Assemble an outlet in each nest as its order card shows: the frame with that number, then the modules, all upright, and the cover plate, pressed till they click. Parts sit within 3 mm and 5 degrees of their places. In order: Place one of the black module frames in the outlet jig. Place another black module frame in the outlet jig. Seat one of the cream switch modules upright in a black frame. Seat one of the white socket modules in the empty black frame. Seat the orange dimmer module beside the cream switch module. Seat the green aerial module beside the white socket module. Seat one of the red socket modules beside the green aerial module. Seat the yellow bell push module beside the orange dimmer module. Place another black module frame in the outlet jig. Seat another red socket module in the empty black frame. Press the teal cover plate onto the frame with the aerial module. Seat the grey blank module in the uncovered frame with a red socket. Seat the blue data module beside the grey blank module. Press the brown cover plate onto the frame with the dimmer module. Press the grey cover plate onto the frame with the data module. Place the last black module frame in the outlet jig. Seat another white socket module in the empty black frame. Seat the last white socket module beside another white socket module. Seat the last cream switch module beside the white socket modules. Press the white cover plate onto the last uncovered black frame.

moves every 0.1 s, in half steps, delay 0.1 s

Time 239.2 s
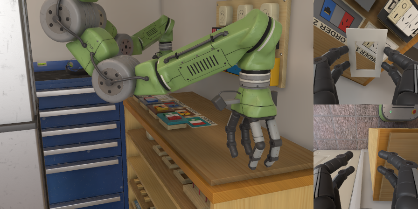C514 R547569422500600500466500594050t518467646i518533647m482534646r482466647e477530443 L506571638503600504416501554069t518543647i518458647m482458647r482543646e459525575

L406508489499410494500
L417516492499422496500
L434520494499438496500
L456518495499458498500
L472512495499474498500
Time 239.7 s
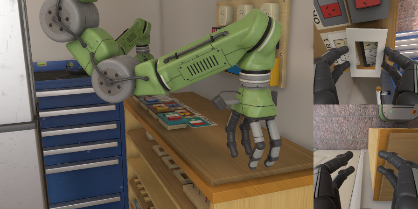C514 R547569422500600500466500594050t518467646i518533647m482534646r482466647e477530443 L483573636506600507402507481069t518543647i518458647m482458647r482543646e446532565

L486504499500488500500
hold
hold
hold
L500506498
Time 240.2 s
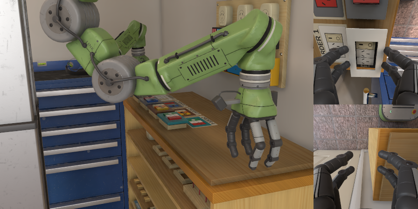C514 R547569422500600500466500594050t518467646i518533647m482534646r482466647e477530443 L479575636505600507405507470069t518543647i518458647m482458647r482543646e445533564

L500512498498502500500
L500512500
L500510500
L498508500
L498504500
